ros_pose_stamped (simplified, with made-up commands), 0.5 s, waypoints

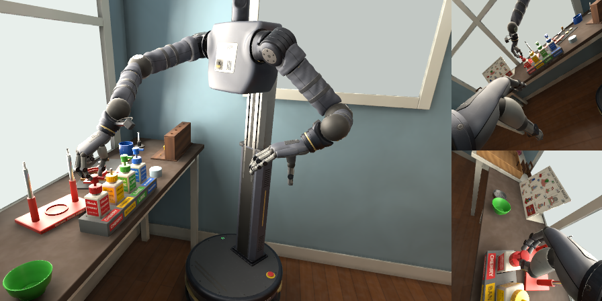R 669 30 971, 1 0 -100, 100 9 0, 18, tips 14 31 124, 23 63 125, 6 64 124, -10 43 56, -22 42 51. L 287 431 1016, 18 -19 -96, -65 72 -26, 96, tips 15 12 123, 21 -106 124, 4 -106 125, -13 -107 122, -28 -104 102. Base. Camera 904 925 1362, -62 -71 -33, -76 65 4
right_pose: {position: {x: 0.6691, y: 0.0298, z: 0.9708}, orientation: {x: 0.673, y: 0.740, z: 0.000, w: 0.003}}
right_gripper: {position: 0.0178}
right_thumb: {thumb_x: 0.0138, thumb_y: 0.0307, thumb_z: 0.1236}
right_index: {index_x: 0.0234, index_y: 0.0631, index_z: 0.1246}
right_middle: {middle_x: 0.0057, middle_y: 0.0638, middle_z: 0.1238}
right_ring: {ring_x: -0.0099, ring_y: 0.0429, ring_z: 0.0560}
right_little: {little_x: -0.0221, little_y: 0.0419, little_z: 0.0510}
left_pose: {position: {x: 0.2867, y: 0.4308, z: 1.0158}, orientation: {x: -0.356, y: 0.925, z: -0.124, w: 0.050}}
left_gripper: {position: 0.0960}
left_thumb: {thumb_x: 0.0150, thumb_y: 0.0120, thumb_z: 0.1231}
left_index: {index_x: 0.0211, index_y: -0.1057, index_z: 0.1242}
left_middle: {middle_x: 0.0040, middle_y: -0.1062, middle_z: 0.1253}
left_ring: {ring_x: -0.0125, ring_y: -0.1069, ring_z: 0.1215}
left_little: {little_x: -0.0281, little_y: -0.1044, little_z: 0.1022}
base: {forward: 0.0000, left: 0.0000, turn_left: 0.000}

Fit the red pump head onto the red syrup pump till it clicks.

right_pose: {position: {x: 0.6666, y: 0.0281, z: 0.9818}, orientation: {x: 0.675, y: 0.738, z: -0.006, w: 0.000}}
right_gripper: {position: 0.0243}
right_thumb: {thumb_x: 0.0139, thumb_y: 0.0264, thumb_z: 0.1240}
right_index: {index_x: 0.0242, index_y: 0.0668, index_z: 0.1247}
right_middle: {middle_x: 0.0057, middle_y: 0.0675, middle_z: 0.1241}
right_ring: {ring_x: -0.0100, ring_y: 0.0431, ring_z: 0.0560}
right_little: {little_x: -0.0217, little_y: 0.0420, little_z: 0.0509}
left_pose: {position: {x: 0.2904, y: 0.4309, z: 1.0150}, orientation: {x: -0.356, y: 0.925, z: -0.123, w: 0.048}}
base: {forward: 0.0001, left: 0.0000, turn_left: 0.000}
